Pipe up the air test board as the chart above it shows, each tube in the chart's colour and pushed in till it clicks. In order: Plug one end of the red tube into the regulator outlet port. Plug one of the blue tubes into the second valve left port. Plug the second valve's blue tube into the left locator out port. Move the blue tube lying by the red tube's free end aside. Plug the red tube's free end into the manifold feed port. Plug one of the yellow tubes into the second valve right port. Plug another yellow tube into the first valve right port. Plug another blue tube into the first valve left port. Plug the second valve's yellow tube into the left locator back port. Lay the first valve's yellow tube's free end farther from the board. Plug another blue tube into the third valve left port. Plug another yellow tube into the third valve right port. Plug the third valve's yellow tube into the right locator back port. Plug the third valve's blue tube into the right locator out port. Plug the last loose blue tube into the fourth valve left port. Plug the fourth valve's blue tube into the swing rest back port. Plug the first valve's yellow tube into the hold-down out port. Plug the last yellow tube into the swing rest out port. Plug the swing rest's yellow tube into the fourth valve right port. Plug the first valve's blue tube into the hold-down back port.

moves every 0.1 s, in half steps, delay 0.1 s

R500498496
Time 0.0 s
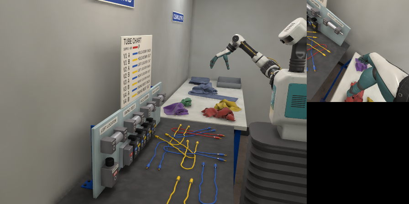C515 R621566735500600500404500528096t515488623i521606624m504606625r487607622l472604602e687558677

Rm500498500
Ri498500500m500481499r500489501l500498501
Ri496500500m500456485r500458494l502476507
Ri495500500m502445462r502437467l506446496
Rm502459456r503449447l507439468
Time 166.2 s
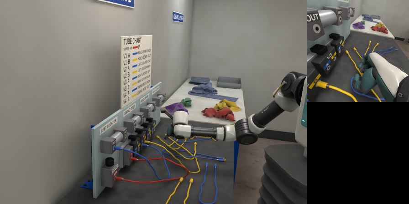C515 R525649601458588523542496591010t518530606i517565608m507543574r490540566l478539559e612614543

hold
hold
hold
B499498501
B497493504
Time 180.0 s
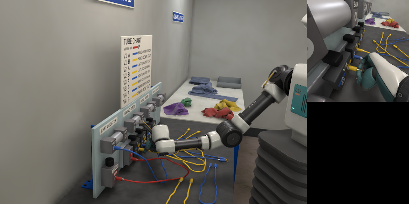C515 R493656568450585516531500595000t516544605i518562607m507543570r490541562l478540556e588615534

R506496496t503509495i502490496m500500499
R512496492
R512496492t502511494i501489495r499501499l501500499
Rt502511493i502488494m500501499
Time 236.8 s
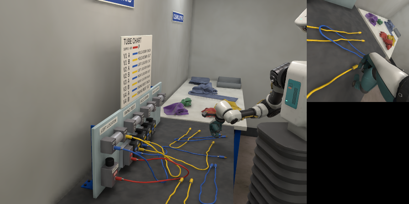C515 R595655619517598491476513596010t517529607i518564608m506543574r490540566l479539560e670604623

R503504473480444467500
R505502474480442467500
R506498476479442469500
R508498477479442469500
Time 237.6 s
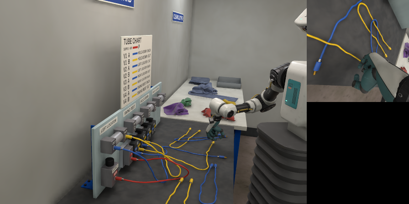C515 R601654612563578499431556546010t517529607i518564608m506543574r490540566l479539560e663599628

R508496486485464484500
R503496493491478491500
R502498495494488495500
hold
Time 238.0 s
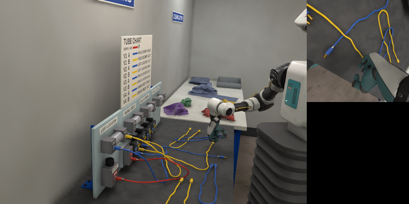C515 R603654610570571507430567525010t517529607i518564608m506543574r490540566l479539560e662598629

hold
hold
B499499501
B498497503
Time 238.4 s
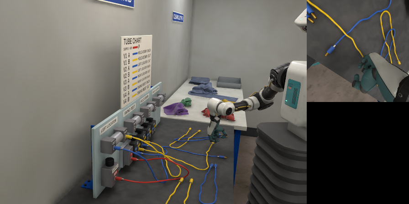C515 R603654610570571507430567523010t517529607i518564608m506543574r490540566l479539560e662598630

B496494507
B493490510
B490487514
B488484517
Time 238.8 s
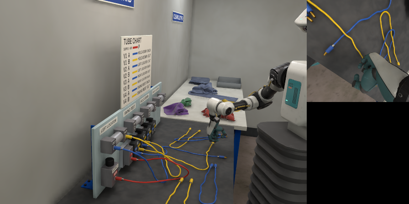C515 R602654613570571509429567521010t517529607i518564608m506543574r490540566l479539560e661597634

B486481521
B484478524
B482475526
B480472529
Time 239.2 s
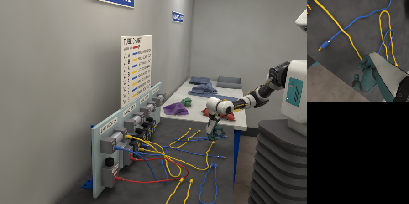C515 R602654619569571514428567516010t517529607i518564608m506543574r490540566l479539560e659597643

B478470531
B477468533
B477467535
B476466537
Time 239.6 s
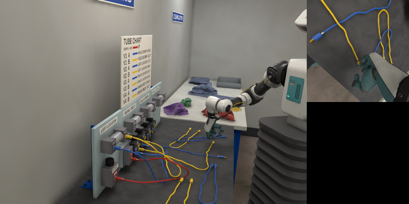C515 R600654627567571521426567508010t517529607i518564608m506543574r490540566l479539560e654597657

B475465537
B474464538
B474464538
B474464538
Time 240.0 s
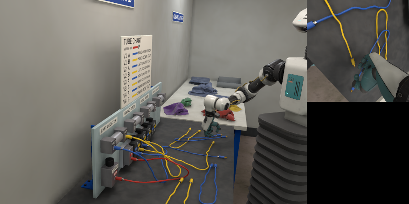C515 R598654636564571529426567500010t517529607i518564608m506543574r490540566l479539560e648598671

B475464537
B475465537
B476467536
B477468534
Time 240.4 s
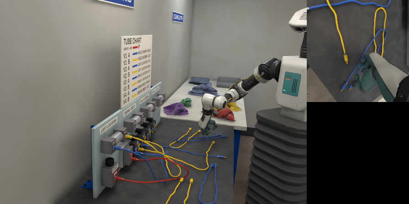C515 R594654645561571535426567492010t517529607i518564608m506543574r490540566l479539560e640598685

B479469532
B480471531
B481474528
B482476526
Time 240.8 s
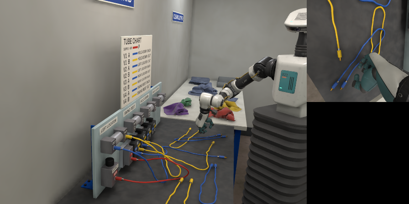C515 R590654651558571541427567485010t517529607i518564608m506543574r490540566l479539560e633598696

B485479522
B486481520
B488484516
B491488513
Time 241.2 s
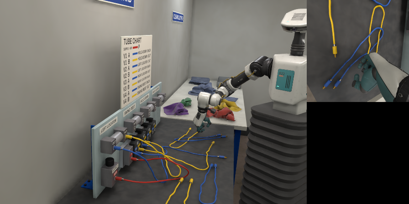C515 R588654655555571543428567482010t517529607i518564608m506543574r490540566l479539560e627598702

B494492509
B496495506
hold
hold
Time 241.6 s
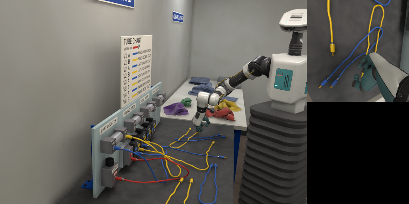C515 R587654656555571544429567480010t517529607i518564608m506543574r490540566l479539560e625598704

hold
hold
hold
R503498493494486493500
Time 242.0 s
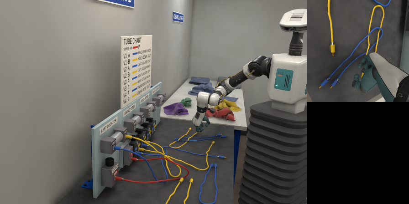C515 R587654655555571545429567480010t517529607i518564608m506543574r490540566l479539560e625598704

R511498485489472486500
R516500479485458480500
R520500476480450476500
R521500477477446474500
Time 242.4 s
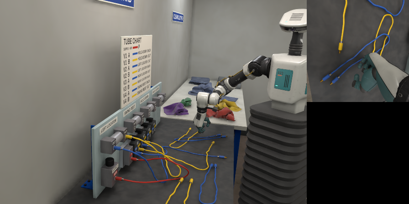C515 R590654652550569552449572453010t517529607i518564608m506543574r490540566l479539560e624597704

R522498479475444473500
R522498479475444473500
R524498480473444472500
R525496483472446474500
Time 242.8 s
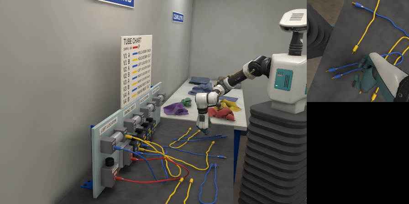C515 R595654649541570558486568428010t517529607i518564608m506543574r490540566l479539560e622596704

R525494487471446476500
R525494487470446475500
R526494490470446475500
R527494493468448474500
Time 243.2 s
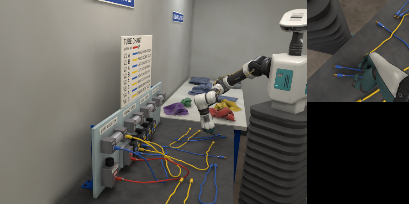C515 R599654648533575557521553418010t517529607i518564608m506543574r490540566l479539560e620594704

R528494495468448474500
R529494498465450475500
R529494500465450475500
R530494502463450475500
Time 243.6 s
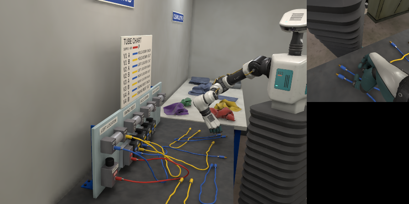C515 R604653647527583549557527423010t517529607i518564608m506543574r490540566l479539560e619592705

R530498502464452477500
R524512504468464483500
R518526504477476487500
R510526502485488493500
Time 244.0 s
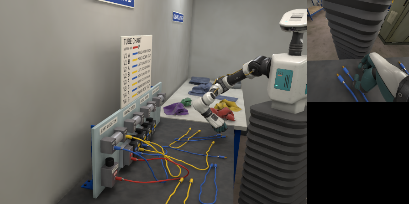C515 R609657648527589536579501438010t517529607i518564608m506543574r490540566l479539560e621595704

R504518500
R502508501498498499500
R501504498
hold
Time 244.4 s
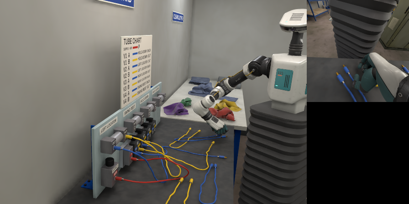C515 R610659648527590535580499439010t517529607i518564608m506543574r490540566l479539560e623598703

hold
hold
R508510510502498501500
R516524523502494501500
R521538527500492500500
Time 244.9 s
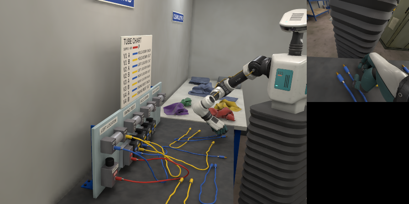C515 R611661651526590536580500441010t517529607i518564608m506543574r490540566l479539560e625598704

R520544524500494500500
R513538515500496500500
R506526505
R500512500
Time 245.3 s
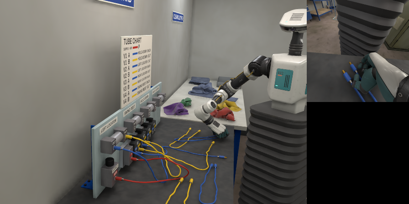C515 R614669654525590536582500443010t517529607i518564608m506543574r490540566l479539560e632604702

hold
hold
hold
R499498497
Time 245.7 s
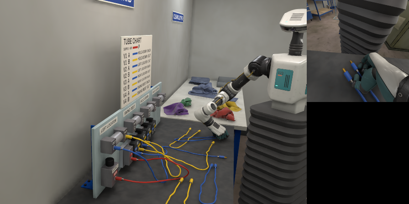C515 R614670654525590536582500443010t518529607i518564608m506543574r490540566l479539560e632604702

R496500498t500505500i501495500
hold
Ri501495500
Ri500495500
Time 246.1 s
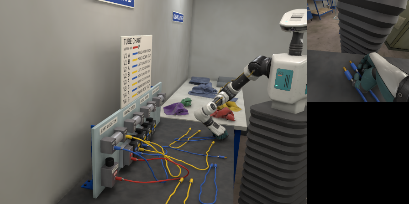C515 R613670655525590536582500443005t518532607i519560608m506543574r490540566l479539560e632605701

R501498498t499503499i500495500
Ri499501500
Rt500503500
Rt500504500
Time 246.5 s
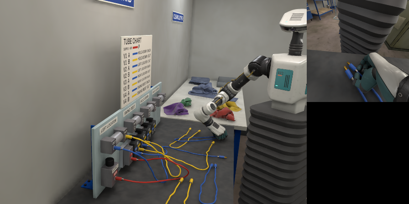C515 R613670655525590536582500443001t518534606i518558608m506543574r490540566l479539560e632604701

Rt500504500
Rt500504500
hold
hold
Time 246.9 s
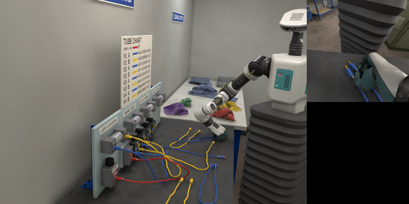C515 R613670655525590536582500443000t518538607i518560608m506543574r490540566l479539560e632604701

Rt499504499
hold
Rt499504499
Rt500504499
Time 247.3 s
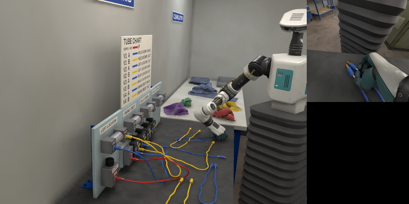C515 R613670655525590536582500443000t518540607i518560608m506543574r490540566l479539560e632604701

hold
Rt500504499
hold
Rt501504497i501495497
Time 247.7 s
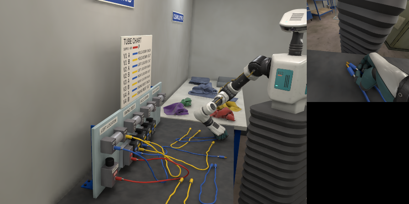C515 R613670655525590536582500443000t517542607i518561608m506543574r490540566l479539560e632604701

Rt502513491i503485492m500500497r500500498l500501498
Rt504521483i505478485r500500497l501500497
Rt503518486i504482488m500500497l501500497
R501490498t503519486i504481488m500500497r500500497l501501497
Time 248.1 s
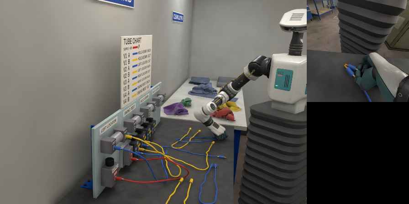C515 R613670655525590536582500443000t518543606i518558607m506543571r490540563l479539557e632604701

R501480498t503520485i504481487m500500497r500500497l501500498
R499464497m500500497l500500498
R501454498t504520484i505480486m500500497r500500497l500500498
R501460498t504521484m500500497l500500498
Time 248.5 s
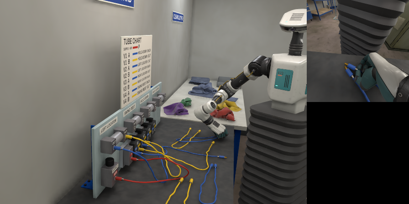C515 R613665655525590536582500443000t518543606i519558607m506544568r490540561l479540555e627597705

R502474496t504522483i505479485m500500497r500501497l500501498
R502488496500500500500t504522482i505478484m500500497l500501498
Rt504523482m500501498r500501498
Rm500501498r500501498l500501499
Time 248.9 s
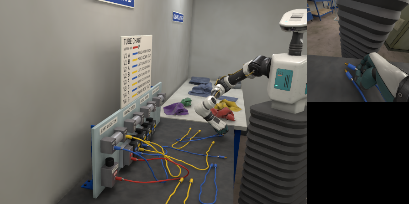C515 R613661655525590536583500444000t518543606i518558607m507544564r490541557l479541552e624592707

Rm500501499l500501499
R499498497r499501499
R494498489502506501500r499501499
R486496474503518503500
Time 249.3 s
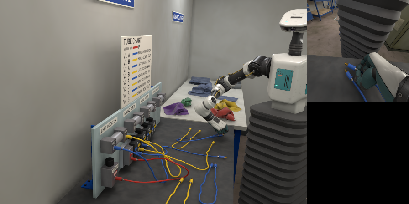C515 R613661654525590536582501443000t517543606i518558607m507545563r490542556l478542551e624593707

R473494457506532507500r500501500
R462492443507544508500
R455490434507550508500
R455490434508552506500
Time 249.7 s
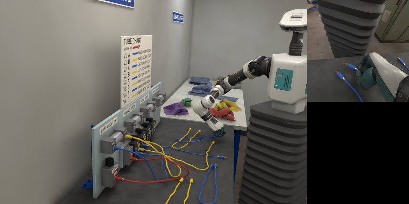C515 R606660644530589533563507423000t517543606i518558607m507545563r490543556l478542551e622596704

R455490435506552505500
R454490437506554505500
R453490439506554505500i505477484
R451490443507552503500
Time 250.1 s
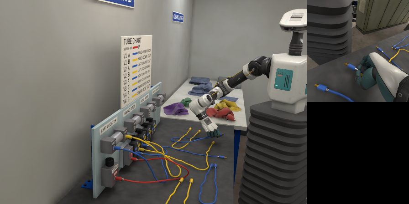C515 R596658630539589523527513405000t517543606i518558608m507545563r490543556l478542551e621600700

R450490445505552502500
R451490447506554501500t505523481i505477483
R452492452506554501500
R450492455506554501500
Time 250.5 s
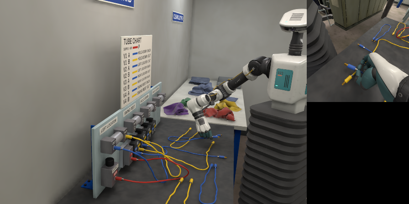C515 R587657620546588512491518402000t517543606i519558608m507545563r490543556l478542551e620604695

R450494460506554501500
R451492462504554500500
R452492465504552500500
R451492467504552500500
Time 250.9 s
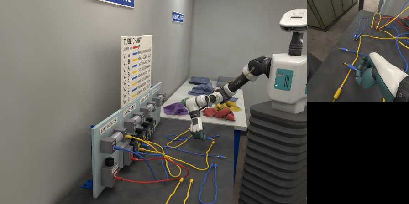C515 R578656613548588499460521411000t517543606i519558608m507545563r490543556l478542551e621608691

R452494470505554498500
R453494472503554497500
R453496477503554497500
R456496480503552497500
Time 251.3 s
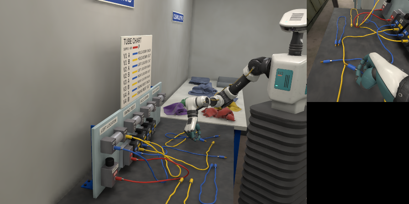C515 R568655607547587484431525432000t517543606i519558608m507545563r490543556l478542551e622613685

R458494481503552497500
R460494482502552495500
R459496484502554495500
R459498488502554495500
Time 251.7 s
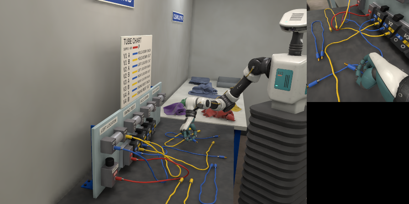C515 R558654603541585467411529465000t517543606i519558608m507545563r490543556l478542551e624618678

R461496489500554496500
R462496492500552496500
R464496492500552496500
R464496492500554496500
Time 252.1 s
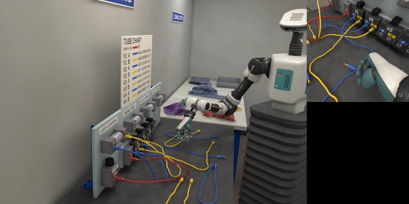C515 R551654601531584455405532495000t517543606i519558608m507545563r490543556l478542551e625622670

R464496492500554496500
R465496495497554497500
R467496496497554497500
R469496495497552497500
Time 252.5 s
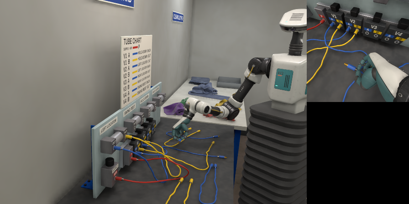C515 R542654600513582444413536533000t517543606i519558608m507545563r490543556l478542551e626625660

R470494493498552495500
R472496494496552494500
R472496494495554496500
R474498495495554496500
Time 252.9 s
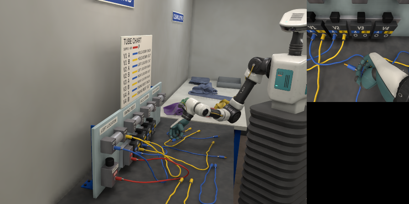C515 R535653599494580440431540561000t517543606i519558608m507545563r490543556l478542551e625627650

R476496494495554496500
R479496493495552496500
R479496493495552496500
R481496494495552498500
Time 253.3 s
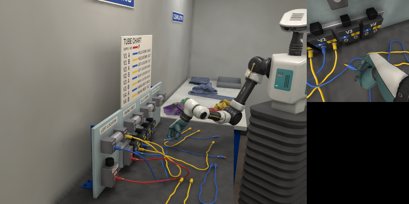C515 R530653598478579442455544578000t517543606i519558608m507545563r490543556l478542551e623626640

R482496492495554498500
R481496494495554498500
R477496492495554498500
R472500494496554500500
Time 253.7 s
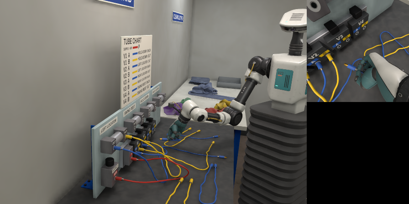C515 R524653597457577453491549587000t516543606i519558608m507545563r490543556l478542551e620623630

R467504496497548501500
R463508503499536502500
R467508505499524502500
R478506505499512502500
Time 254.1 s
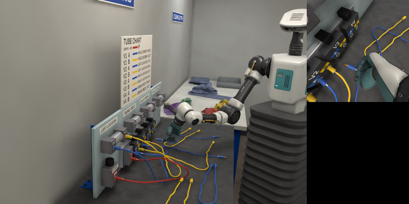C515 R517655598447576462510549586000t516543606i519558608m507545563r490543556l478542551e613618624

R489502504
hold
hold
hold
hold
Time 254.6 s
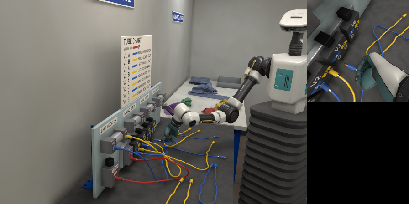C515 R515656598446576463511550586000t516543606i519558608m507545563r490543556l478542551e612617623

hold
R504494502
hold
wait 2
R498496505500504496500
